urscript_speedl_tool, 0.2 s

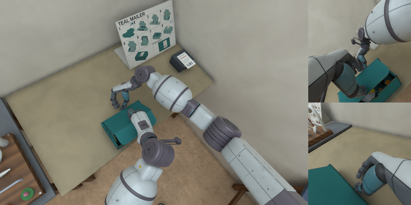R -49 898 369, -4 79 -61, -87 27 41, 15, tips 21 40 153, 30 76 154, 6 76 154. L 47 760 227, -14 97 18, 42 22 -88, 52, tips 21 -22 154, 30 -94 155, 6 -95 154. Base. Camera 950, 15 90 41, 99 -16 0

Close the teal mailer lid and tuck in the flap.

speedl(in_tool([0.000, 0.000, 0.000, 0.00, 0.00, 0.00]), a=5) # right
rq_move(223) # right
set_thumb([0.000, 0.000, 0.000]) # right
set_index([0.000, 0.000, 0.000]) # right
set_middle([0.000, 0.000, 0.000]) # right
speedl(in_tool([0.008, 0.029, 0.079, 0.17, -0.05, 0.00]), a=5) # left
rq_move(141) # left
set_thumb([0.000, 0.006, -0.001]) # left
set_index([0.000, 0.000, 0.000]) # left
set_middle([0.000, 0.000, 0.000]) # left
set_base([0.000, 0.000, 0.00])
